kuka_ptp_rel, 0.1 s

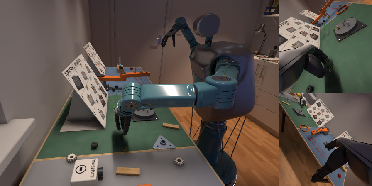R joints 117 108 -46 113 123 -102 -11, 315 -451 293, 0 0 -100, 87 50 0, 96, tips 15 -12 123, 24 105 124, 6 106 125. L joints 105 67 -91 67 125 -69 -67, 591 440 41, 0 0 -100, -51 86 0, 24, tips 15 -27 124, 24 -66 126, 6 -66 125. Torso joints 130. Base. Camera 520 999 440, 2 -92 -38, -100 -4 5

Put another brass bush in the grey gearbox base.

L: PTP_REL {A1 -0.92, A2 -0.19, A3 0.10, A4 -0.24, A5 0.18, A6 0.65, A7 -0.55}
L: GRIP(24.5)
